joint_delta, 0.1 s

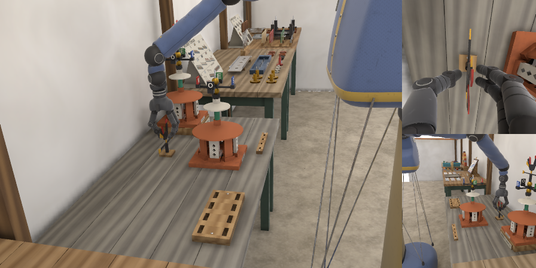R joints 87 37 -123 76 -57 7 -44, 840 -374 107, -4 0 -100, -100 9 4, 30, tips 0 -27 177, 15 25 178, -15 26 178. Torso joints 844. Base. Camera 326 1248 784, 19 -91 -38, -98 -18 -6

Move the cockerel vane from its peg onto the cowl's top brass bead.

R500500500500501500500498t500502500i500498500m500498500 B500500500
